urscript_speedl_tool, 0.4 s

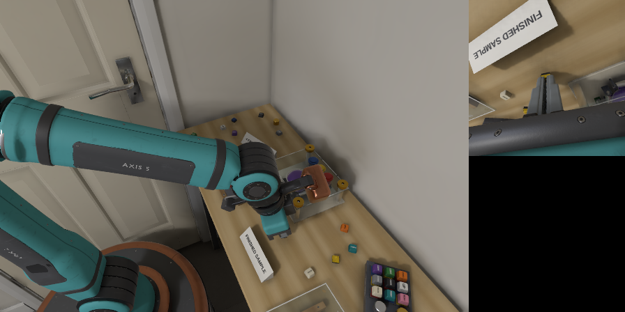R 69 596 350, 28 96 3, -12 0 99, 3. Camera 632, -5 70 71, 100 7 0

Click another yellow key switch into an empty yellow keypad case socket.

speedl(in_tool([0.059, 0.143, -0.092, -0.08, 0.00, -0.21]), a=5)
rq_move(254)
